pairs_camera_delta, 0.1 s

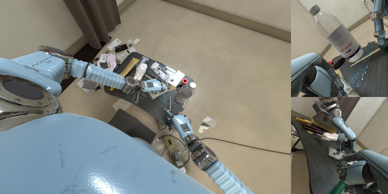R 149 145 588, -11 34 93, -23 -92 31, 0, tips 34 119 86, 32 166 127, 6 63 69, -9 58 62, -21 58 56. L 87 -33 677, 9 30 95, -97 25 1, 0, tips 18 -75 126, 17 -105 128, 7 -69 81, -9 -63 71, -20 -60 63. Camera 924, 0 -36 -93

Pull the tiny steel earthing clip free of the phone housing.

R: position x=+0 y=+0 z=+0 thumb thumb_x=+0 thumb_y=+0 thumb_z=+1 index index_x=+0 index_y=+0 index_z=+0 middle middle_x=+0 middle_y=+0 middle_z=+0 ring ring_x=+0 ring_y=+0 ring_z=+1 little little_x=+1 little_y=+0 little_z=+0 | L: position x=-3 y=+1 z=+0 rotation rx=-0.5 ry=+0.0 rz=+2.7 thumb thumb_x=-3 thumb_y=+0 thumb_z=+0 index index_x=+0 index_y=+1 index_z=+0 middle middle_x=+0 middle_y=+0 middle_z=+0 ring ring_x=+0 ring_y=+0 ring_z=+0 little little_x=+0 little_y=+0 little_z=+0
